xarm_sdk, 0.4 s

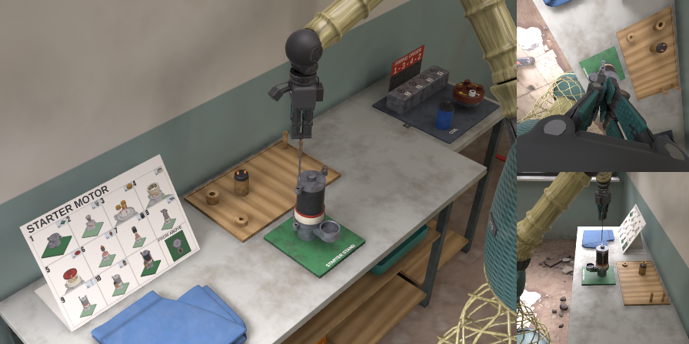R 658 -192 406, -1 0 -100, 13 -99 0, 3. Camera 689 1177 1358, 4 -78 -62, -100 -5 0
arm.set_servo_cartesian([657.9, -192.1, 405.7, 180.0, 0.3, 7.4])
arm.set_gripper_position(22)

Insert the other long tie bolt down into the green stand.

arm.set_servo_cartesian([658.0, -192.0, 387.3, 180.0, 0.2, 7.8])
arm.set_gripper_position(0)
